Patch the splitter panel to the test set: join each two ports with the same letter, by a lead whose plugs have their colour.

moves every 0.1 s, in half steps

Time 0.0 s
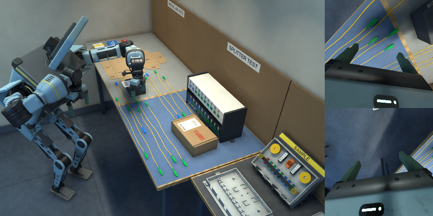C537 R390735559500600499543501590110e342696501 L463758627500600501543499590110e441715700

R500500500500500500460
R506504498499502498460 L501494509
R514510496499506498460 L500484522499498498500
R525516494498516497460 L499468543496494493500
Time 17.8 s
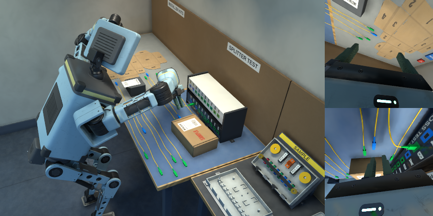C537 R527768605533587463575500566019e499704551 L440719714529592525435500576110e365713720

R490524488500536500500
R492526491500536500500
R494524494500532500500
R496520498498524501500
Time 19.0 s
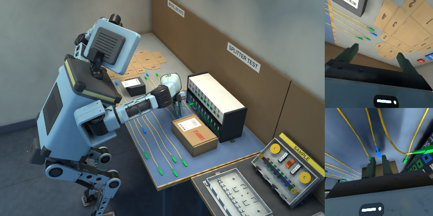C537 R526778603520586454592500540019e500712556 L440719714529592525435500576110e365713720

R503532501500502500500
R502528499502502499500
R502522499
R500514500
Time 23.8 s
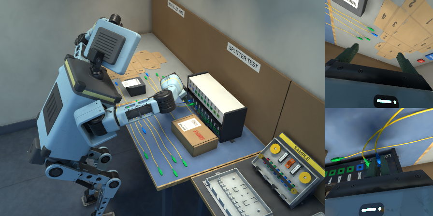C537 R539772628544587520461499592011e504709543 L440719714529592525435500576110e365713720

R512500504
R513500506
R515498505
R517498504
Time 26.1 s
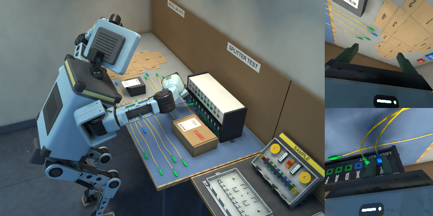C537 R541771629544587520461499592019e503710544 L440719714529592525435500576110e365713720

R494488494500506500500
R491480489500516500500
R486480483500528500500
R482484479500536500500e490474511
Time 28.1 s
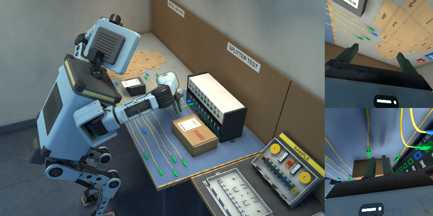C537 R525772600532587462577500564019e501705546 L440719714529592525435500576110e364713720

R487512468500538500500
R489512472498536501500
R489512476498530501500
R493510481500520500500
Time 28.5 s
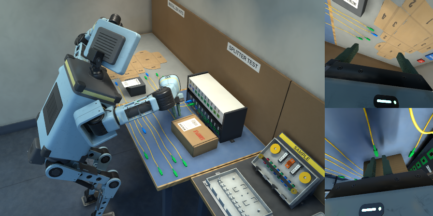C537 R523774593521587454591500542019e502707545 L440719714529592525435500576110e364713720

R493506485500510500500
R496504491
hold
hold
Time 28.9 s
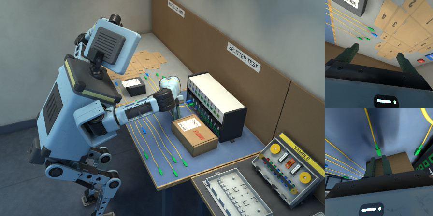C537 R522775591519587454593500537019e503708543 L440719714529592525435500576110e364713720

hold
R501514497500498500500
R501530494
R501536494500498500500
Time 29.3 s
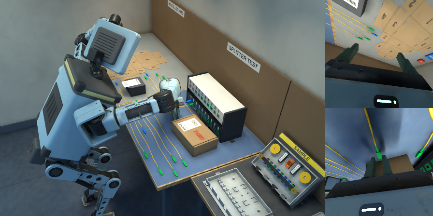C537 R522780591519587454592500538019e503709543 L440719714529592525435500576110e364713720

R499530498
R500518500
R501508502
hold
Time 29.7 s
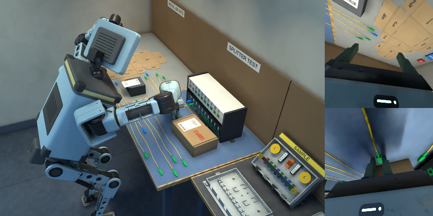C537 R522783590519587454592500539019e504711543 L440719714529592525435500576110e364713720

hold
R500502500500500500481
hold
R500502500
hold
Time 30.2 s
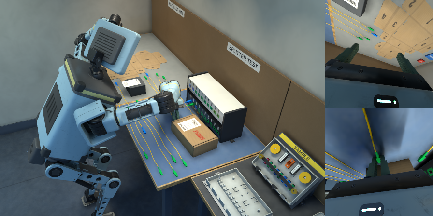C537 R522783590519586454592500539011e504712543 L440719714529592525435500576110e364713720

hold
hold
R507498503500496500500
R512494504500488500500
R516490506500478500500
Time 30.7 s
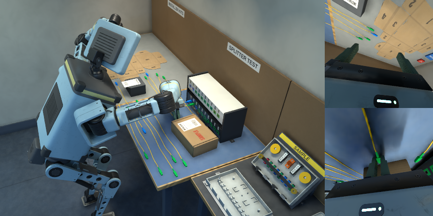C537 R524782591522587455590500544011e504711543 L440719714529592525435500576110e364713720

R519488507500468500500
R520488509500464500500
R521490510502464499500e499482487
R520490509502464499500
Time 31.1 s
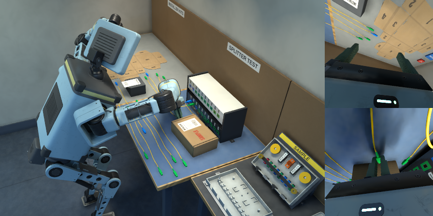C537 R528780593533587463575500566011e504708541 L440719714529592525435500576110e364713720

R520490509500464500500
R520490509500464500500
R518490510500462500500
R518490510500462500500
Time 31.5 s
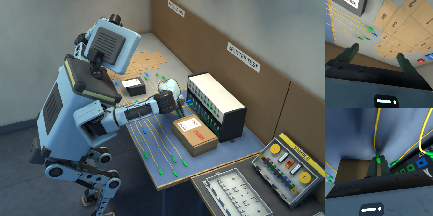C537 R532778595541587472557500582011e504706537 L440719714529592525435500576110e365713720

R520490509500464500500
R520488509500464500500
R520490509500464500500
R520490509500464500500
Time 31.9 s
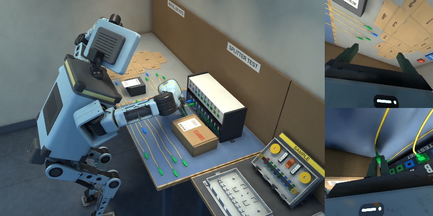C537 R536776597548587486529500596011e504705532 L440719714529592525435500576110e365713720

R520490509500464500500
R518490510500464500500
R520492509502464499500
R520492509502464499500
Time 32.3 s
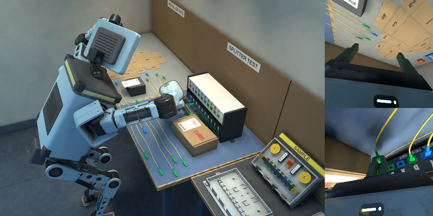C537 R541774599550587500502499600011e505705526 L440719714529592525435500576110e364713720

R521492508500464500500
R520492509500464500500e499498477
R520492509500464500500e499496479
R520494509500466500500e501506480
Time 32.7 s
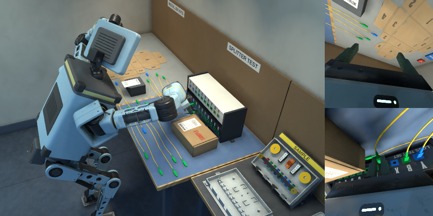C537 R545772601548587513475499597011e505705521 L440719714529592525435500576110e365713720

R519496507500472500500e502508485
R513500506500478500500
R510498505500484500500
R508500505
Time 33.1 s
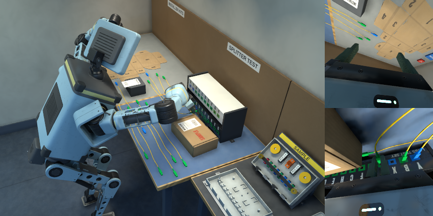C537 R548771602545587520460499592011e505706518 L440719714529592525435500576110e365713720

R507500503
hold
hold
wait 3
R505502504
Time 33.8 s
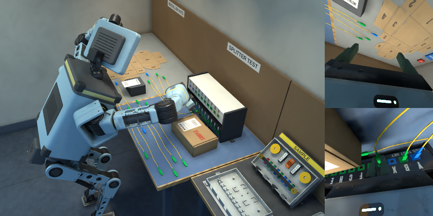C537 R549772603545587520460499592011e505707519 L440719714529592525435500576110e365713720

R507502507
R510500508500498500500
R510500505
R512500504
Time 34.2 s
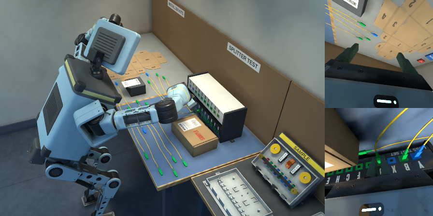C537 R550772604545587521460499591011e505707520 L440719714529592525435500576110e365713720

R513500506
R515500505
R518500505
R518500505
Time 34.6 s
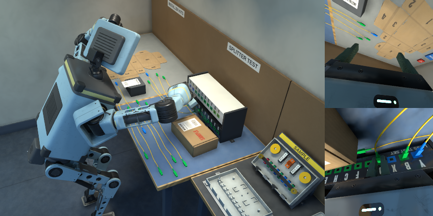C537 R552772605544588520459499591011e506708522 L440719714529592525435500576110e365713720

R520500506
R520500506
hold
hold
hold
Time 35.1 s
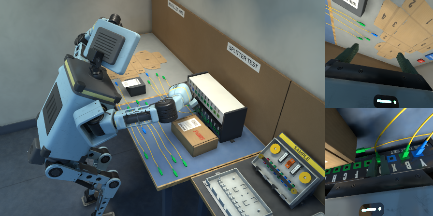C537 R553772605543588520459499591011e506708523 L440719714529592525435500576110e365713720

R508500502
R504500500
R501500497
R496500498
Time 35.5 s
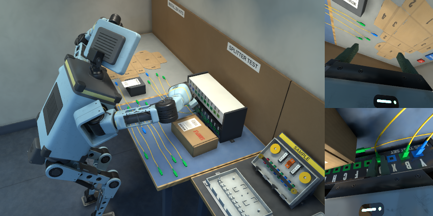C537 R553772605545587521459499591011e506708522 L440719714529592525435500576110e364713720

hold
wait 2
R500500500500500500500
hold
hold
